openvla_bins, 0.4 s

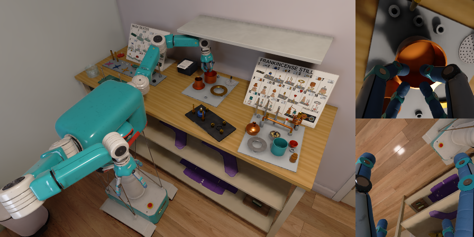R -192 241 876, 8 71 70, 48 -64 60, 126, tips 0 -73 123, 72 0 123, 0 72 123, -72 0 123. L 214 -344 1521, 22 68 70, 87 -46 18, 24, tips 0 19 123, 19 0 123, 0 -19 123, -19 0 123. Base. Camera 1798, -8 -71 -70

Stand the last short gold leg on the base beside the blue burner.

128 128 128 128 128 128 255 128 128 128 128 128 128 128 128 128 128 128 128 141 105 151 115 90 89 48 128 128 128 128 128 128 128 128 128 128 128 128 128 128 128
